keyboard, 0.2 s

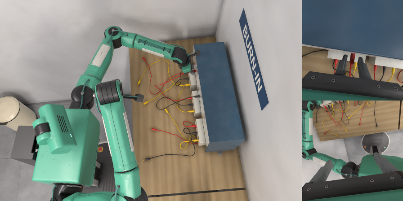R -194 961 404, -2 97 26, 6 26 -96, 110. L 141 1445 795, 42 91 2, 7 0 -100, 28. Base. Camera 1611, -7 92 39, 100 8 0

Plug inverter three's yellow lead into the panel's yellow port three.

L> a9 r10 k1 q3 j1
